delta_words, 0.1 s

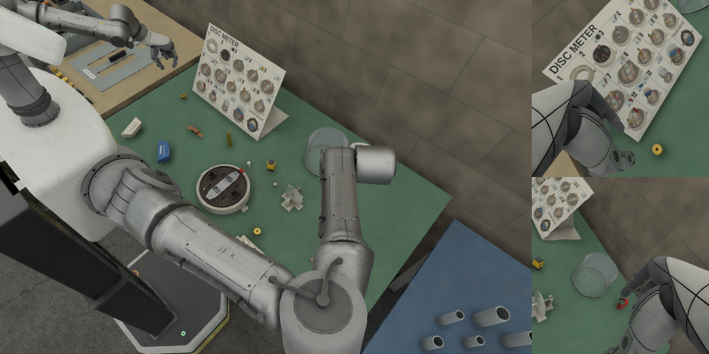R 222 732 473, 0 100 0, 23 0 97, 54, tips 11 2 134, 16 99 135, 7 47 80, -11 43 71. L -388 865 1079, 0 100 -1, -95 -1 -30, 16, tips 15 -28 134, 17 -74 135, 7 -47 80, -11 -43 72. Base. Camera 1044, 0 84 54, 100 -1 0

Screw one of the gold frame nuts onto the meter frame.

R right 0 tipaway 0 open 1t500500500i500500500m500500500r500500499 L right 12 down 49 away 2 tipaway 0 open 1t500500500i500500500m500500500r500501500 B500500500
